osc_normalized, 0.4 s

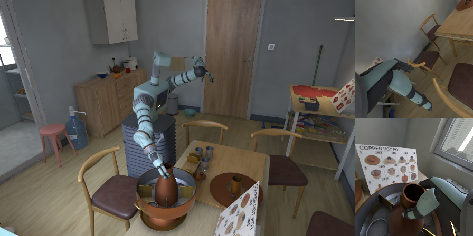R 501 -716 1006, 42 27 -87, 53 -85 -1, 47, tips 11 9 104, 18 67 105, 4 71 105. L 351 444 1128, 0 0 -100, -100 9 0, 81, tips 13 10 103, 18 -89 104, 3 -90 105. Base. Camera 876 -1447 1658, -36 83 -42, 92 39 -1

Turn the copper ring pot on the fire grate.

[-0.067, -0.045, 0.034, 0.041, -0.075, 0.001, 0.19, 0.006, 0.000, -0.001, 0.000, 0.000, 0.000, 0.000, 0.000, 0.000, 0.000, 0.000, 0.000, 0.000, 0.000, 0.000, -1.00, 0.000, 0.000, 0.000, 0.000, 0.000, 0.000, 0.000, 0.000, 0.000, 0.000, 0.000, 0.000]
